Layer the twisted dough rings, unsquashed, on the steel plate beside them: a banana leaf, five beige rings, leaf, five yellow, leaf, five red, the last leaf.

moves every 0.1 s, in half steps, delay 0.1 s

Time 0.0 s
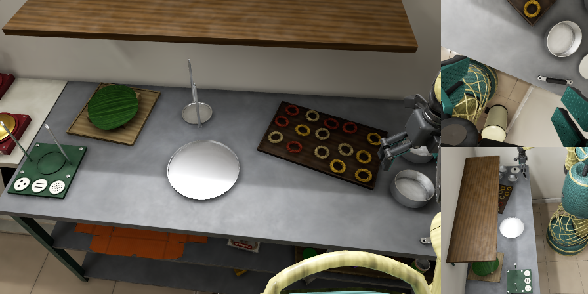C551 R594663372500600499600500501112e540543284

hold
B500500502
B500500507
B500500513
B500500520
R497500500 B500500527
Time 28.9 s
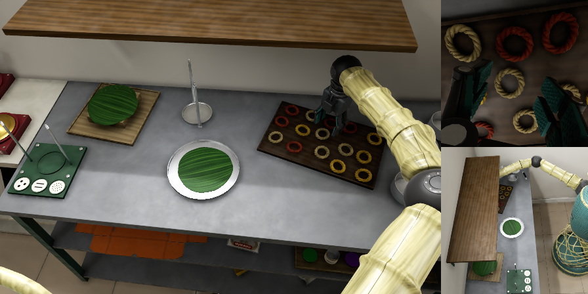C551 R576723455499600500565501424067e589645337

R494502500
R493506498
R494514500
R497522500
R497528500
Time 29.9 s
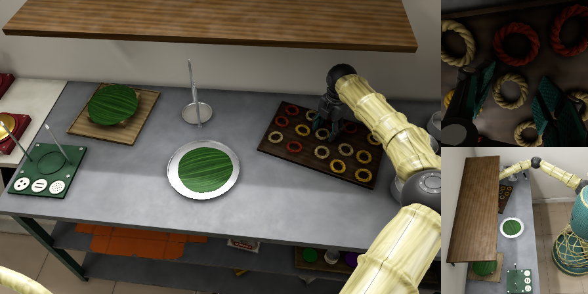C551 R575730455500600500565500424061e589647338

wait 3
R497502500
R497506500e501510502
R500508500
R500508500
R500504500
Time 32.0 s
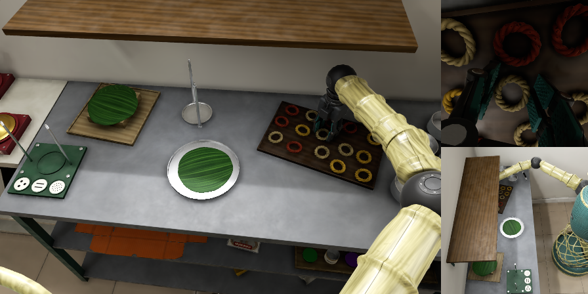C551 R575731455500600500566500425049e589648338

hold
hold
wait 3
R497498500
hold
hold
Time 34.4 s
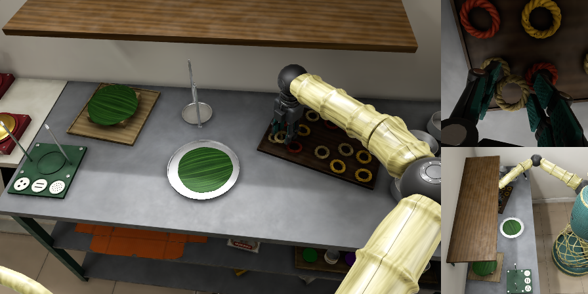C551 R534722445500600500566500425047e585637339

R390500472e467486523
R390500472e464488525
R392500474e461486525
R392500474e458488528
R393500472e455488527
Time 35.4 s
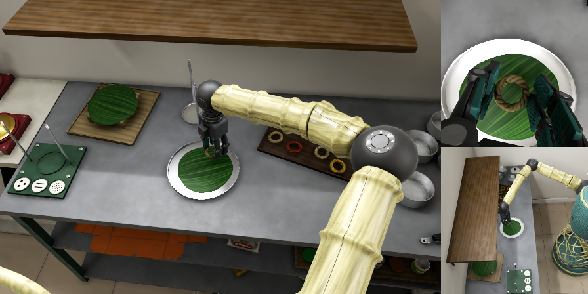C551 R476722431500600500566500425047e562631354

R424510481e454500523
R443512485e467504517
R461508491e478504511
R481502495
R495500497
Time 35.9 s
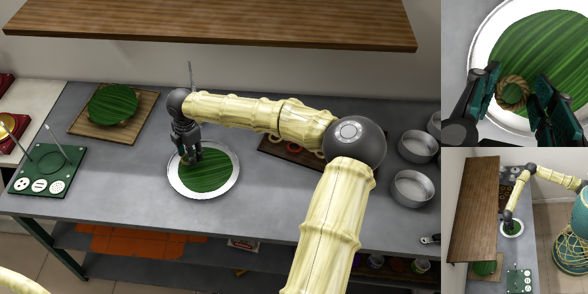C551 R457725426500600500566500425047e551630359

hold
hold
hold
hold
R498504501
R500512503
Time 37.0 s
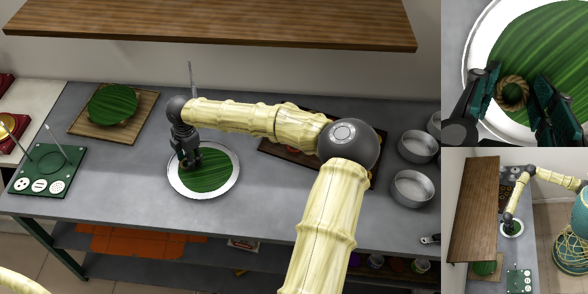C551 R457732426500600500566500425047e550634360

hold
hold
hold
hold
R497488500
R500478500
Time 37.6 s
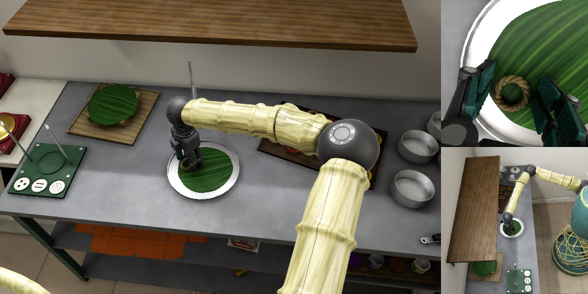C551 R457732426500600500566500425060e550634361

R500466500
R505462503e511486491
R518464509500498500500
R536474514500496500500
R555484525500494500500
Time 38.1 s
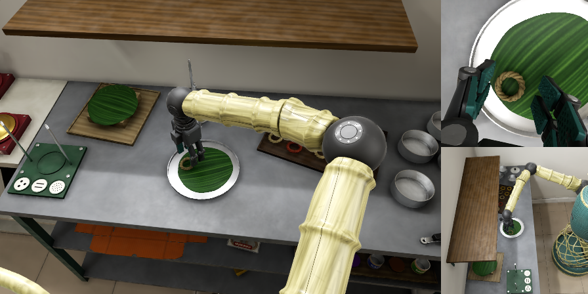C551 R459723428500600500567500426060e551631359

R568494531500492500500e537508485
R582500535500490500500e546518483
R594502541500490500500e546520483
R599500543502490499500e541512481
R598498545502490499500e537512482
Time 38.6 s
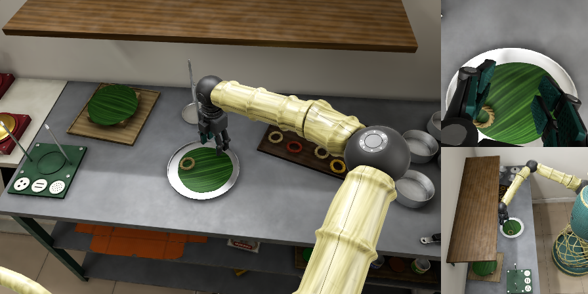C551 R481722437500600500573500431060e561633354

R600498544500490500500e536516483
R600500544500490500500e532520486
R600500544502488499500e527516488
R597500544502488499500e522514489
R597498544502490499500e519516492
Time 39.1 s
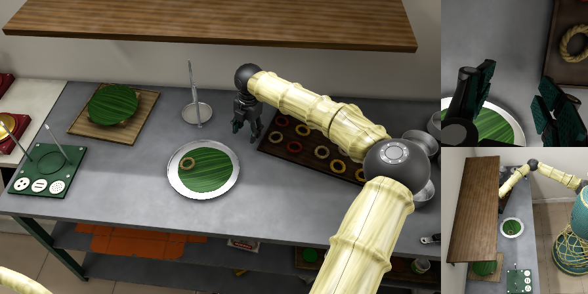C551 R508722449499600500579500439060e571637350

R600498544500490497500e515520496
R600500544500490497500e510520497
R600500544502490499500e507518499
R597500544502488499500e503520503
R597498544502488499500e496520508
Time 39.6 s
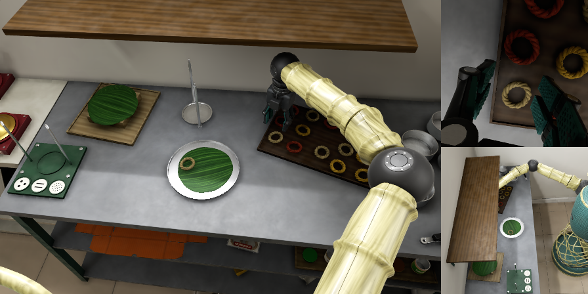C551 R535722461500600500585500447060e574643349

R594500544502490499500e491522511
R590500542502490499500e484524516
R581500537502492499500e482522515
R567502530502494499500e480522520
R549502524502494499500
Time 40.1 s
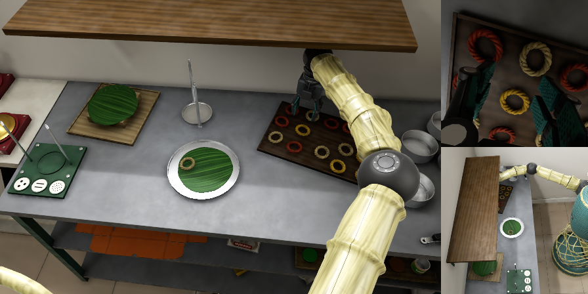C551 R560723472499600500589501455060e571649352

R533500517
R515500508500498497500
R503498503
hold
hold
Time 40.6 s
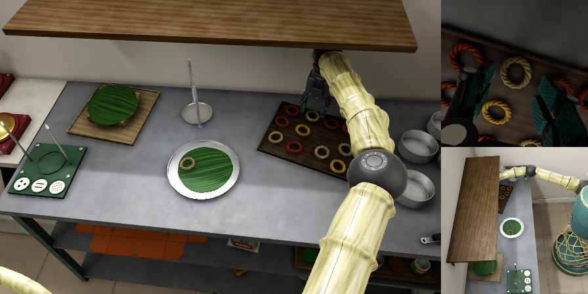C551 R566723475500600500591500458060e567652355

R500502500
R501506502
R501516502
R498526501
R497532500
R499530498
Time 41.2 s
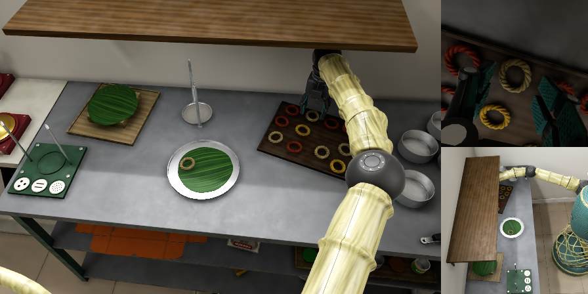C551 R566726475500600500591500458060e567654356

R500520500
R500510500
hold
R499500498
R499498498500500500486
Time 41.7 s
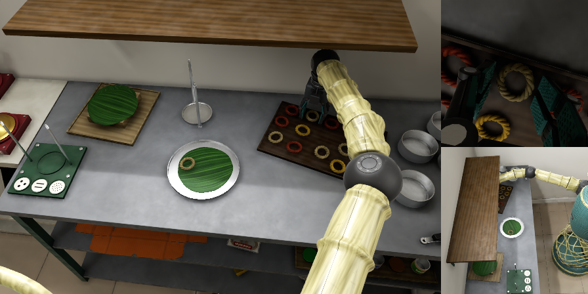C551 R566731475500600500591500458060e567656356

hold
hold
hold
hold
hold
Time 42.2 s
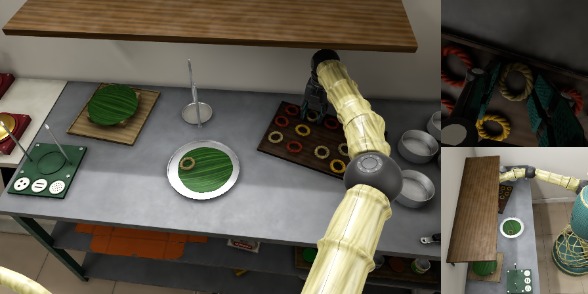C551 R566731475500600500591500458049e567656356

R500498500500500500496
R500498500500500500509
R497500500500500500490
R497500500
R499500498502500499510
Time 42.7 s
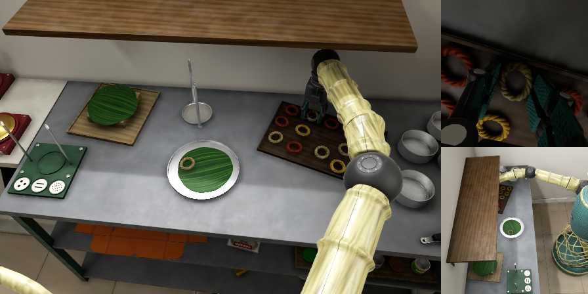C551 R566731475500600500591500458047e567656356

hold
R500498500
R498498501500500500492
hold
hold
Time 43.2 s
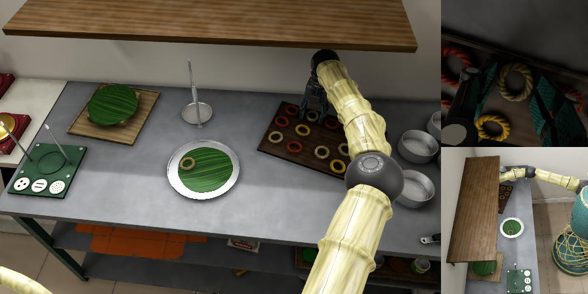C551 R566731475500600500591500458057e567655356

hold
R500490500
R500480500
R499470498
R493466495e508488494
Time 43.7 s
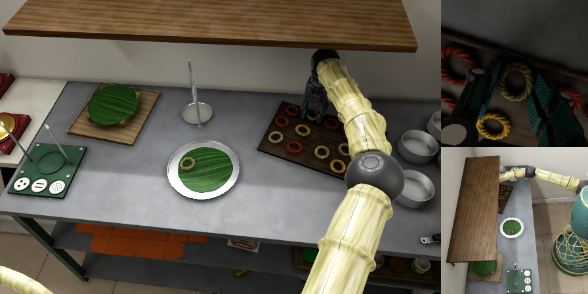C551 R566729475500600500591500458048e567654356

R479466491
R464474486
R447484477
R433494470
R419498466e518482485
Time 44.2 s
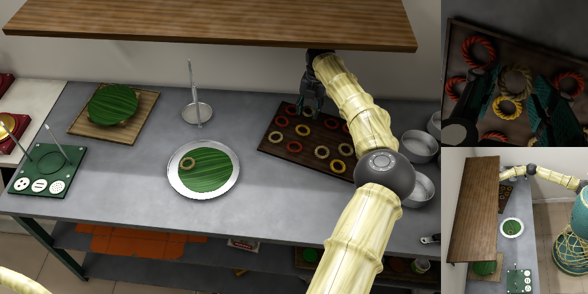C551 R559723472501600501591500458048e571649353

R405500462498500501500e512482487
R400498459e508480491
R399496457e503482495
R399498457e500484494
R400500459e493484501
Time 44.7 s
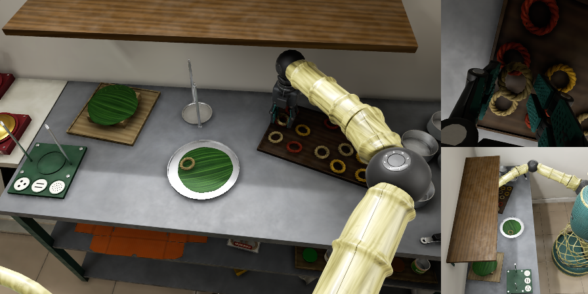C551 R534722462501600501591499458048e574643350

R400500459e488484505
R397500458e484484506
R399498457e481484508
R399500457e478488511
R399498457e475490513
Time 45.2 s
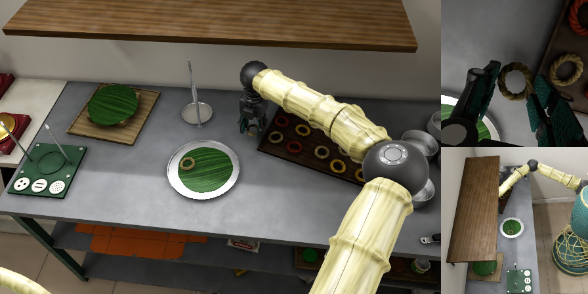C551 R508722450501600501591499458048e570639351

R400500459e470488514
R400502459e466486516
R407506461e466494518
R418510465
R431512471
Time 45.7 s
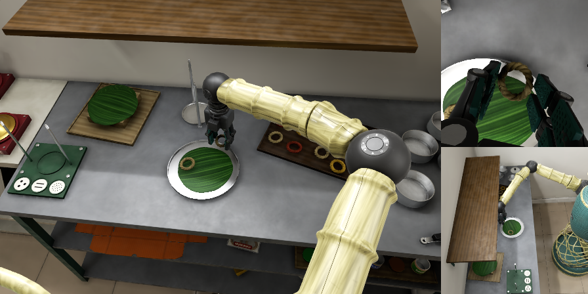C551 R481723439501600501591499458048e562635355

R448510478
R463506484
R479502491e495508504
Re501508502
hold
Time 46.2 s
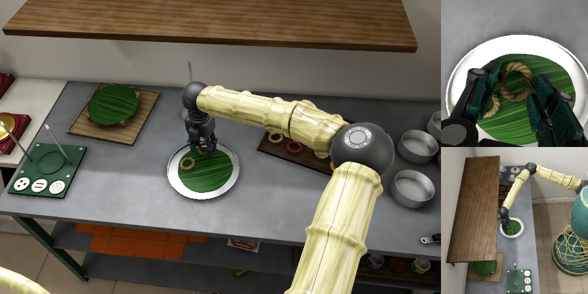C551 R468725434501600500591500458048e556635358

hold
R500506500
R501512502
R501524502
R500532500
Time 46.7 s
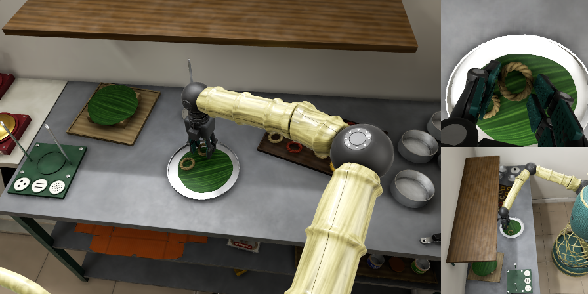C551 R468726434500600500591500458048e556636358

R499528498
R500516500501500502512
hold
R502502499500500500500
hold
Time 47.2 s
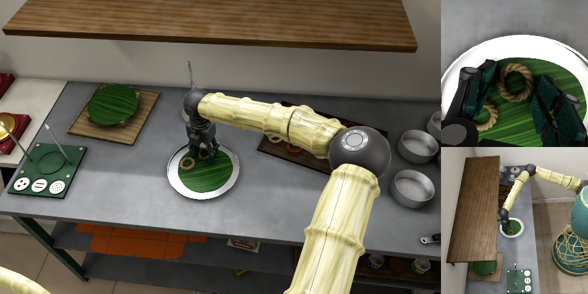C551 R468732434500600500591500458060e556638359

hold
hold
R500488500e502500499
R500476500e503496497
R502466499e503486495
